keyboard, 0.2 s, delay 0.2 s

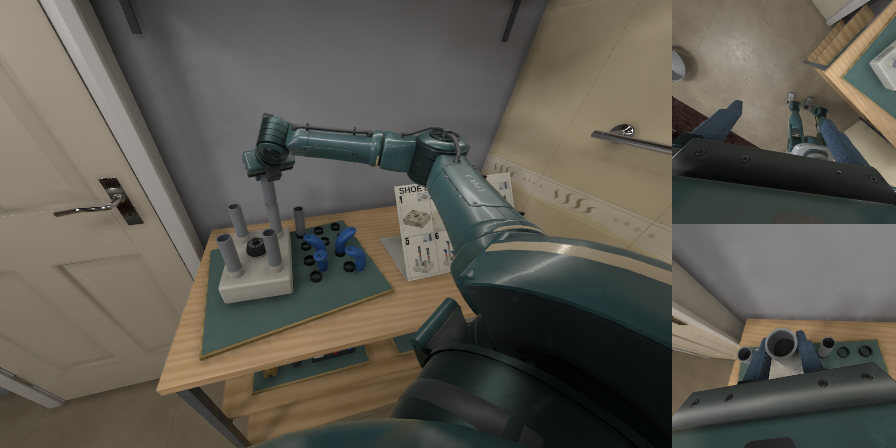R -197 251 588, -38 64 67, 87 0 50, 34. L -510 53 7, 0 100 0, 75 0 66, 110. Base. Head -41 36. Camera 549, 0 58 81, 100 0 0

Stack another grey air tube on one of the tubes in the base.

R> d1 f6 x10
